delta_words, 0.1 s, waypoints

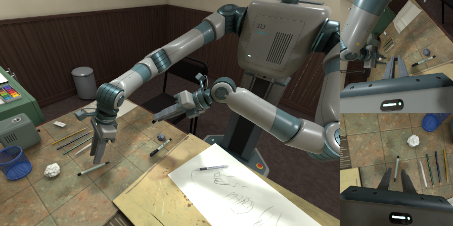R -250 564 445, -30 93 -19, -54 0 84, 34. L -18 436 538, -77 61 18, 61 61 51, 11. Camera 632, 3 61 79, 100 -6 0

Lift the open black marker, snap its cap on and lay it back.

R left 10 down 35 near 5 tipaway 0 L left 1 tipaway 0 close 11
